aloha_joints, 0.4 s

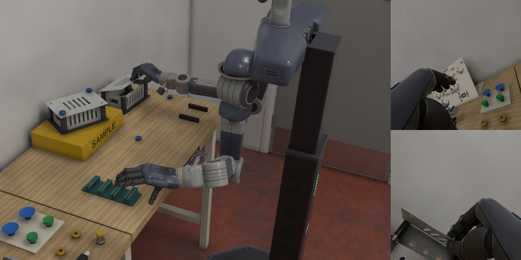R joints 25 19 -30 71 -93 -8 102, 687 -236 986, 79 -6 -61, 60 -5 80, 0, tips 14 38 125, 21 50 125, 5 51 124, -12 50 121, -27 49 109. L joints 73 4 25 116 72 -87 -59, 262 519 1076, 61 21 -77, -72 -26 -64, 96, tips 15 12 123, 21 -106 124, 4 -106 125, -13 -107 122, -28 -104 102. Torso joints 680. Base. Camera -312 1518 2009, 31 -78 -54, -92 -39 4
[1.280, 0.066, 0.437, 2.016, 1.254, -1.525, -1.036, 1.00, 0.015, 0.012, 0.123, 0.021, -0.106, 0.124, 0.004, -0.106, 0.125, -0.013, -0.107, 0.122, -0.028, -0.104, 0.102, 0.431, 0.337, -0.516, 1.243, -1.618, -0.134, 1.787, 0.00, 0.014, 0.038, 0.125, 0.021, 0.050, 0.125, 0.005, 0.051, 0.124, -0.012, 0.050, 0.121, -0.027, 0.049, 0.109, 0.680, 0.000, 0.000, 0.000]

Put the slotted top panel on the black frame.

[1.280, 0.067, 0.436, 2.016, 1.254, -1.525, -1.036, 1.00, 0.015, 0.012, 0.123, 0.021, -0.106, 0.124, 0.004, -0.106, 0.125, -0.013, -0.107, 0.122, -0.028, -0.104, 0.102, 0.591, 0.351, -0.791, 1.151, -2.016, -0.287, 2.286, 0.00, 0.015, 0.051, 0.120, 0.020, 0.044, 0.122, 0.005, 0.050, 0.123, -0.011, 0.048, 0.120, -0.027, 0.049, 0.109, 0.680, 0.000, 0.000, 0.000]
